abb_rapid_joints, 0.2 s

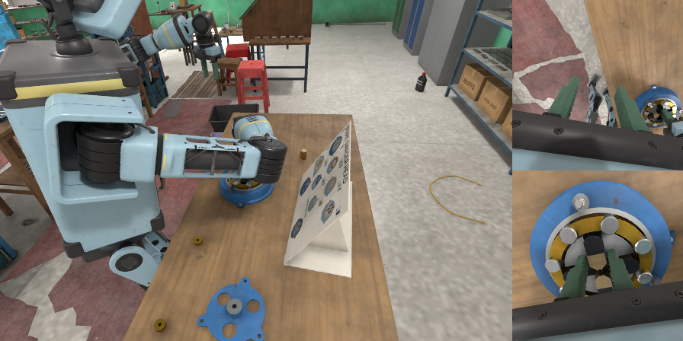R joints 78 15 -96 89 -110 79 117, 407 -21 62, 0 0 -100, -63 -77 0, 29. L joints 88 59 -65 95 87 -108 57, 460 378 318, -1 0 -100, 38 -93 0, 50. Torso joints 515. Base. Camera 41 -794 745, 36 70 -62, 87 -50 -6
T_ROB_R: MoveAbsJ [77.8,14.6,-96.2,89.0,-109.6,78.7,116.7], vmax, fine, tool0;
T_ROB_R: g_MoveTo 29.2;
T_ROB_L: MoveAbsJ [88.4,58.6,-64.6,95.1,86.7,-107.6,57.2], vmax, fine, tool0;
T_ROB_L: g_MoveTo 50.2;
Set_torso [515.0];
Set_base [0.0,0.0,0.0];

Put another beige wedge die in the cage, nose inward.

T_ROB_R: MoveAbsJ [79.2,15.3,-95.2,90.8,-108.3,80.3,117.3], vmax, fine, tool0;
Set_base [0.0,-0.1,0.0];
